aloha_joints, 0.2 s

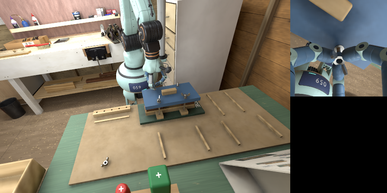R joints -12 6 126 -3 40 101, 350 70 142, 2 -1 -100, 7 -100 1, 11, tips 0 -13 132, 13 6 132, -11 6 132. Torso joints 285. Base. Camera 918 -15 522, -79 4 -61, 14 98 -11
[-0.205, 0.097, 2.200, -0.061, 0.707, 1.754, 0.08, 0.000, -0.013, 0.132, 0.013, 0.006, 0.132, -0.011, 0.006, 0.132, 0.285, 0.000, 0.000, 0.000]

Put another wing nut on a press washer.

[-0.210, 0.104, 2.214, -0.076, 0.678, 1.772, 0.00, 0.000, -0.009, 0.129, 0.003, 0.002, 0.126, -0.002, 0.003, 0.127, 0.285, 0.000, 0.000, 0.000]
